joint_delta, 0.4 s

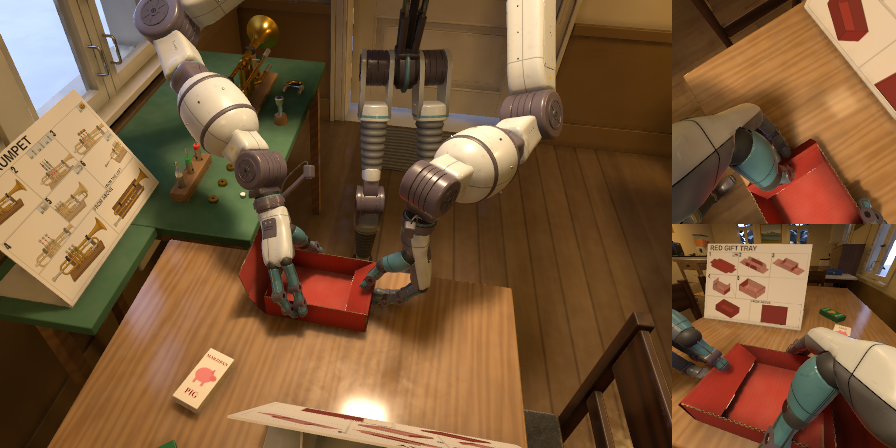R joints 40 61 -56 102 27 -29 83, 653 -296 786, 15 48 -87, 97 -26 2, 119, tips 22 -28 146, 32 139 150, 6 134 154. L joints 50 5 -48 79 31 -89 121, 688 -159 795, -6 -71 -70, -28 -66 69, 16, tips 21 -39 154, 30 -74 154, 6 -75 155. Torso joints 536. Camera 1324 -273 1591, -72 4 -69, 4 100 1

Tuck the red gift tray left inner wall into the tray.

R513498483493528499481500t500484485i498521481m500523480 L501499498497496501502484t501484496i500500500m500501499 T499
